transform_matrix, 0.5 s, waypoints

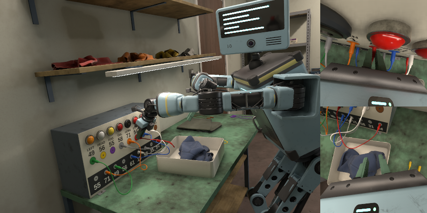R 460 -56 216, 58 1 -82, 1 -100 -1, 30. L 737 56 170, 47 -29 -83, -51 -86 0, 11. Base. Camera 527 1207 560, 7 -98 -20, -99 -5 -10
right matrix: 0.818 0.006 0.575 0.460 0.001 -1.000 0.009 -0.056 0.575 -0.006 -0.818 0.216; gripper: 0.030
left matrix: 0.715 -0.513 0.474 0.737 -0.425 -0.858 -0.287 0.056 0.555 0.004 -0.832 0.170; gripper: 0.011
base: 0.000 0.000 0.000

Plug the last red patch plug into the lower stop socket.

right matrix: 0.819 0.006 0.573 0.462 0.001 -1.000 0.010 -0.057 0.574 -0.008 -0.819 0.215
left matrix: 0.709 -0.513 0.483 0.739 -0.424 -0.858 -0.290 0.053 0.563 0.001 -0.826 0.169; gripper: 0.000
base: 0.000 0.000 -0.001
